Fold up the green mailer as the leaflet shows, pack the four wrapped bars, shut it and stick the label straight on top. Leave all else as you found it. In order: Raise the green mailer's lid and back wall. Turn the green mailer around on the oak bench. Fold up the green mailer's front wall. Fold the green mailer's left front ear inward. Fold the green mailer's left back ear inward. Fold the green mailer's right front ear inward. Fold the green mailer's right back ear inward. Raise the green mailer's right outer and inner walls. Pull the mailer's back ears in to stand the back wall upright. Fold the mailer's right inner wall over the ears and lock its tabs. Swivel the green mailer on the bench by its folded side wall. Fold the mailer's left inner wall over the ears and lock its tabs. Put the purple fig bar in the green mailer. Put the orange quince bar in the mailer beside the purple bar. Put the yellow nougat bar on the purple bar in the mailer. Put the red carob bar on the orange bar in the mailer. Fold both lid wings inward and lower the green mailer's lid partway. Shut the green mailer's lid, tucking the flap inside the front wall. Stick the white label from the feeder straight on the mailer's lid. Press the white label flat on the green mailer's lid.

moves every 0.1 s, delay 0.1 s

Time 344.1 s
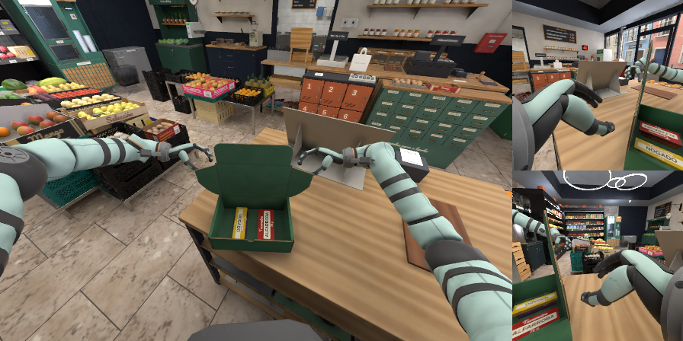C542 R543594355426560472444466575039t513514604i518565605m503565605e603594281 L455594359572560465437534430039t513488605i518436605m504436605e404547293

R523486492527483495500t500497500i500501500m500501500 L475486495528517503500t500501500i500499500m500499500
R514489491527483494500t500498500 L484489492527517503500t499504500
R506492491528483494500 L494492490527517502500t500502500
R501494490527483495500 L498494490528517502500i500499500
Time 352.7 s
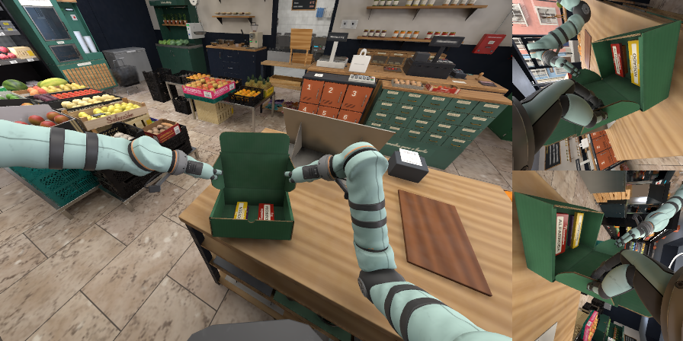C542 R530594344491573568401501485000t513532604i518541604m503542604e572616277 L467595347516572567403499523000t512467603i518458604m504457604e396522281

R490502500499509501500e500500499 L510501498499491500500
Re500500499 L505501500
hold
hold
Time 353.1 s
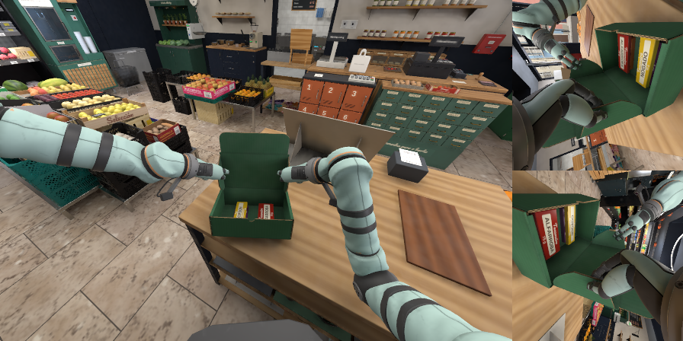C542 R525595344503574567400500505000t513532603i518541604m503542604e570616277 L471595347502574568400500503000t513466603i518457604m504457604e402517284

R499501494497499500500 L501501493497501500500i498519489
R499502487496499500500 L501501486496501501500
R499503483500500500500 L501503483500501501500
R499506481505500499500 L500506481505501500500
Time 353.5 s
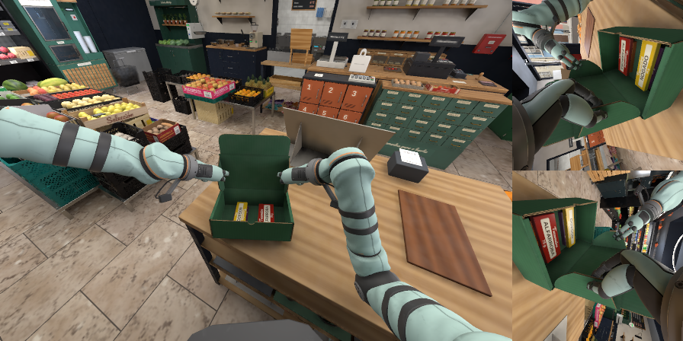C542 R525595341503576565400500505000t514532603i518542604m503542604e571616276 L471595343502576565400500504000t513466603i518457604m504457604e402515282

R498508480507499499500e495517474 L500507480507501500500
R499509482508499500500e495517471 L500508481507500500500
R499510485508500500500t504528485i498483490m502492495e504514471 L500510484508500500500
R499511487509500499500e511510472 L501510487509501500500
